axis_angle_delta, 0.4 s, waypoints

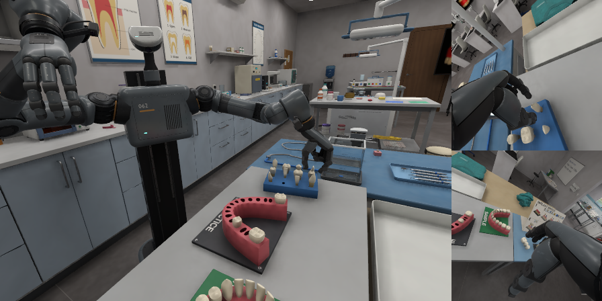R 548 -259 366, 0 0 -100, 100 0 0, 96, tips 17 -13 122, 29 106 123, 6 107 125, -18 107 121. L 624 363 107, -13 -10 -99, -61 -78 16, 17, tips 17 -23 123, 26 -70 124, 6 -44 75, -13 -40 67. Base. Camera 1055 -202 410, -83 45 -33, 49 87 -5

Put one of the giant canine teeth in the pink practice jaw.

right position: 0.0 -0.1 0.0
left position: -0.1 0.4 -0.2; rotation: -0.12 0.23 0.97 1.4; gripper: 1.7; thumb: 0.0 0.0 0.0; index: 0.0 0.1 0.0; middle: 0.0 0.0 0.0; ring: 0.0 0.0 0.0
